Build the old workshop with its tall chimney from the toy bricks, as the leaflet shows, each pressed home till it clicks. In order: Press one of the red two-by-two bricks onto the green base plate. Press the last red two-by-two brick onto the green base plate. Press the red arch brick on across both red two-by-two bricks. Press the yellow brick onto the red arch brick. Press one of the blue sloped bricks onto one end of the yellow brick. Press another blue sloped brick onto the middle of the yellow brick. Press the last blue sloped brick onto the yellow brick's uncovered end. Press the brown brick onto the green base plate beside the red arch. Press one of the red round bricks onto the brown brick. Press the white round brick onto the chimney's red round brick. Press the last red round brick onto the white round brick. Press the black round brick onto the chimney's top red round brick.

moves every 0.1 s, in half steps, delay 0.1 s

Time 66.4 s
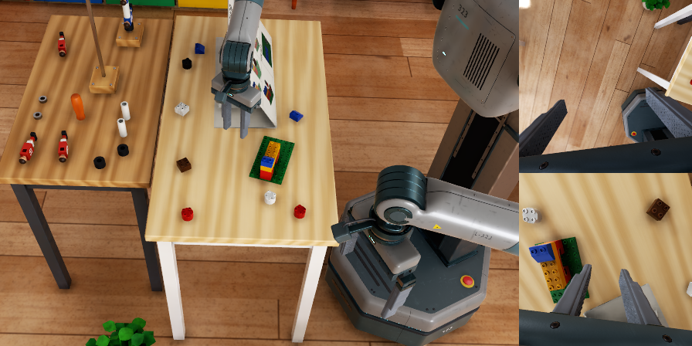C553 R496818528501600500420501560045e521733607 L558747373500600500457500590128e641692362

R400532597502528501500
R407532602500528503500
R419532612500528503500
R433528620500528503500
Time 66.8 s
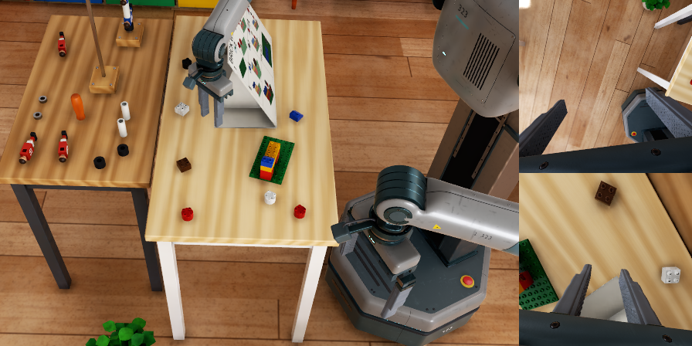C553 R479824544501600500431501572045e523733613 L557748373500600500457500590128e642692362

R450524628500530503500
R460520634500530503500
R472518639500532500500
R481514640500532500500
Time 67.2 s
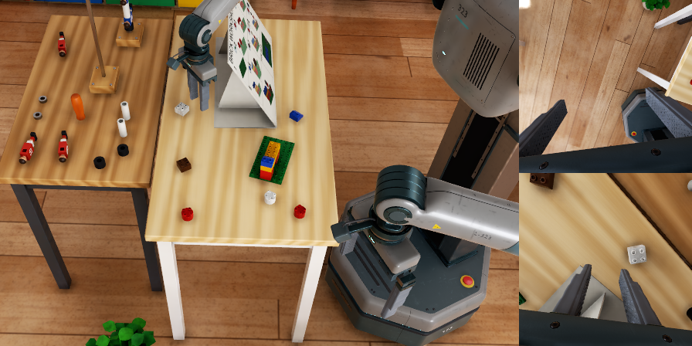C553 R470828565500600500444500583045e527734621 L558747373500600500457500590128e642692362

R488512641500532500500
R494510643502530501500
R498508641502530501500e536486554
R502506642502530501500e536484551
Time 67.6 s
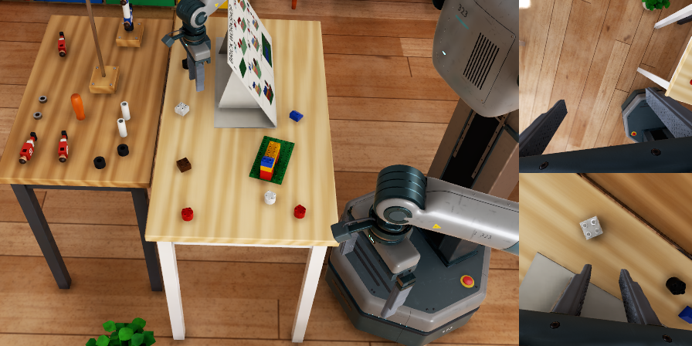C553 R468831588500600500460500592045e533733632 L557747373500600500457500590128e641692362

R504506643500532500500
R504506643500532500500
R504508643500532500500
R504508643502530501500
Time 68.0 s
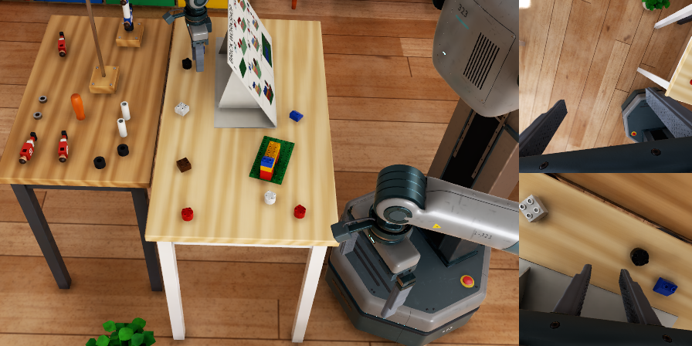C553 R468832612500600500477500597045e540730641 L557747373500600500457500590128e641692362

R505508639502530501500
R504510631502528501500
R503512609502524501500
R504518579502518501500
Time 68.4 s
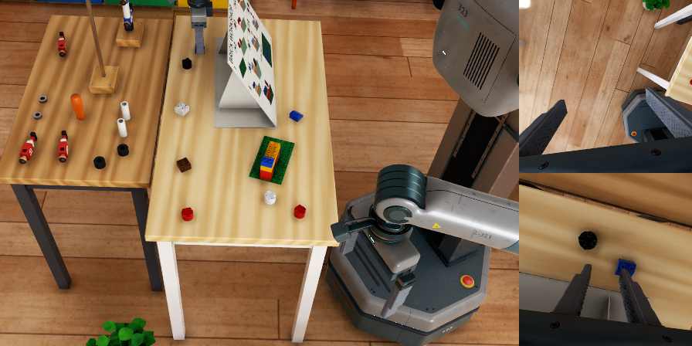C553 R468834635500600500494500600045e544730646 L557747373500600500457500590128e641692362

R503516548
R503510522
hold
hold
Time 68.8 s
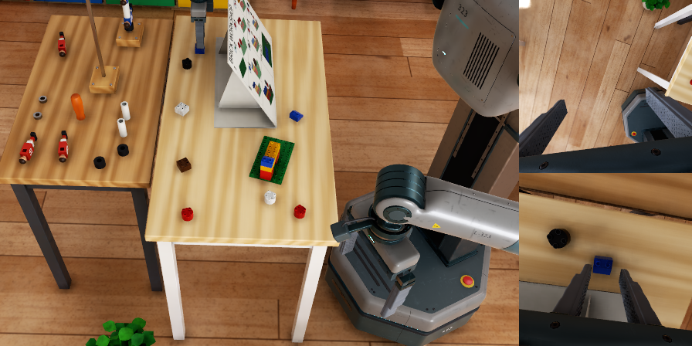C553 R468837643500600500500500600045e545732646 L557747373500600500457500590128e641692362

R503496500500500500500
hold
hold
R498512493
R496526489
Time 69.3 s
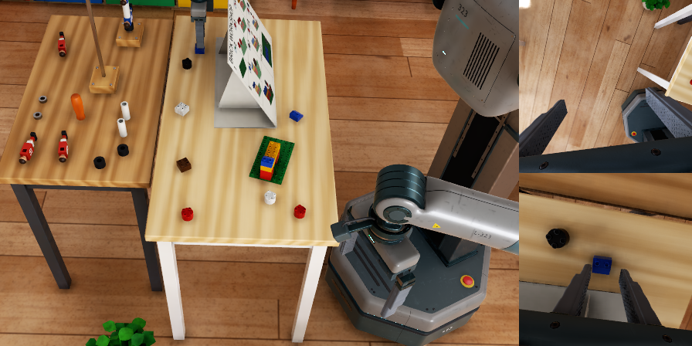C553 R468837643500600500500500600045e545732646 L557747373500600500457500590128e641692362

R496536489
R499534494
R501524498
hold
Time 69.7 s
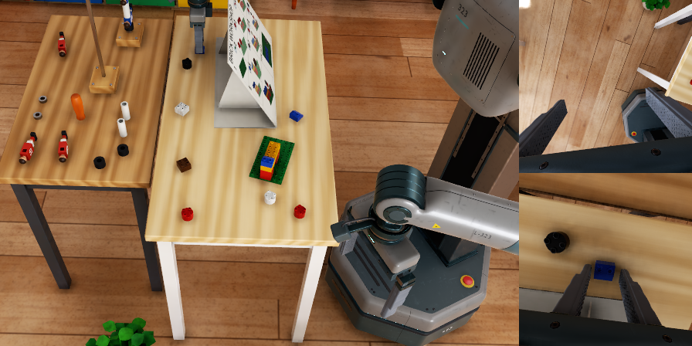C553 R467842642500600500500500600045e543735643 L557747373500600500457500590128e641692362

hold
R503498500500500500460
R503496500500500500460
R503496500500500500469
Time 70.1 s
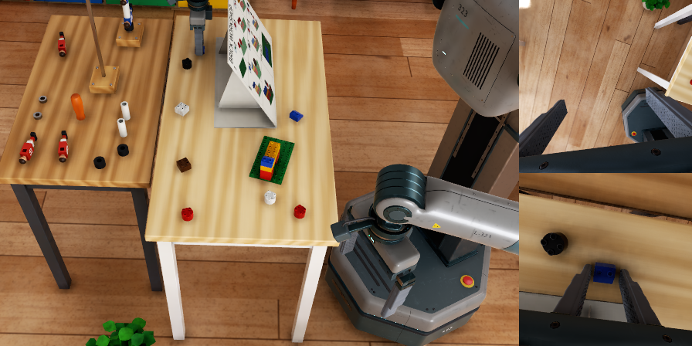C553 R467844642500600500500500600031e543736642 L557747373500600500457500590128e641692362

hold
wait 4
R502496497
hold
hold
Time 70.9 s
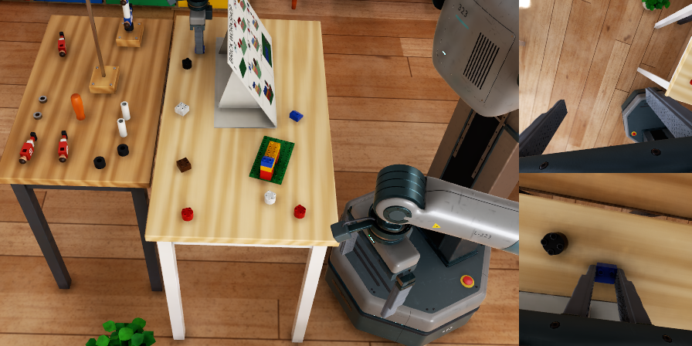C553 R467844642500600500500500600030e543736642 L557747373500600500457500590128e641692362

R503496500
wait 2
R502480497
R503462492500498500500
R504442475500494500500
R504434452500492500500
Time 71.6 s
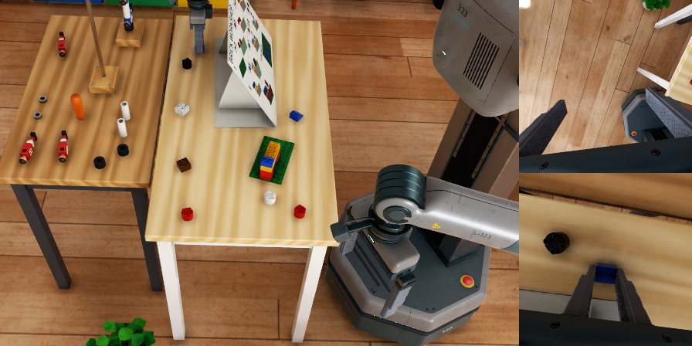C553 R467842642500600500500500600030e543735643 L557747373500600500457500590128e641692362

R505442420500486500500
R506454393500482500500
R508470374500480500500e480488484
R508480364500478500500
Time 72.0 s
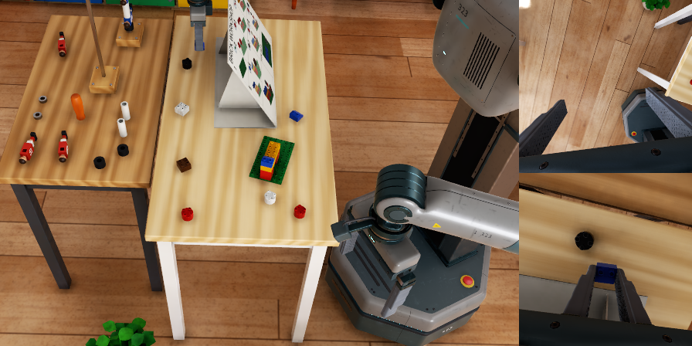C553 R468832631500600500493500600030e544730646 L558747373500600500457500590128e641692362

R508484361500478500500
R509488359498476499500
R508488361498476499500
R509490359498476499500
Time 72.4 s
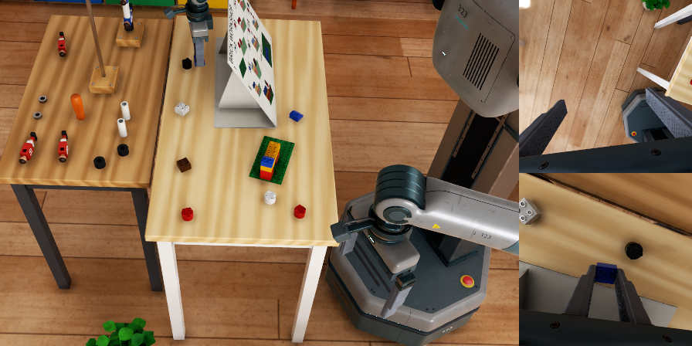C553 R469830609500600501480499598030e540729642 L557747373500600500457500590128e641692362

R509490359500476500500
R511492361499476502500
R514490360499476502500
R515490362499476502500e456510430
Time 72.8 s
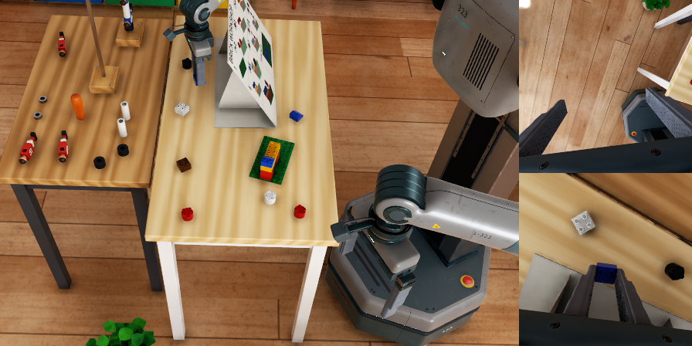C553 R470829585500600500467500594030e534732633 L557747373500600500457500590128e641692362

R518488361500474500500
R524488363500472500500
R533486365498468499500
R546484371498464499500
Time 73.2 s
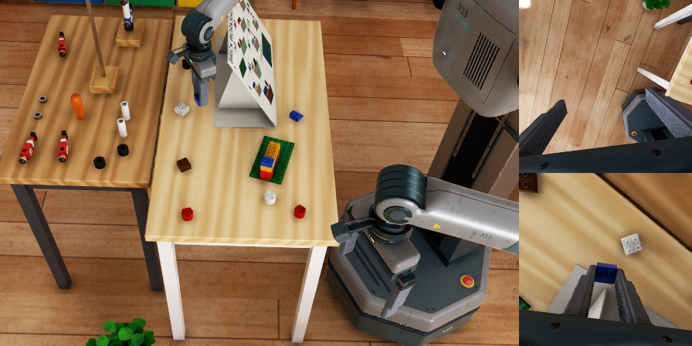C553 R472827563500600500453500588030e528733622 L557747373500600500457500590128e641692362

R564482380498460499500
R583480392500458500500
R598480404500456500500e483500461
R608480415500456500500e484498465
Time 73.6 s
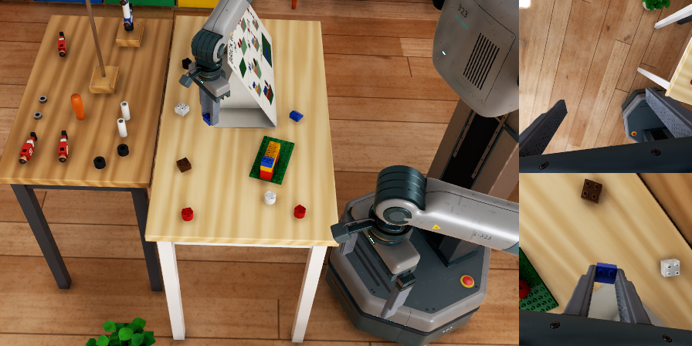C553 R482825542500600500435500576030e523734613 L557748373500600500457500590128e641692362

R615480422498454499500e486498469
R620482429498454499500e488502467
R623482431498454499500
R620484435500456500500
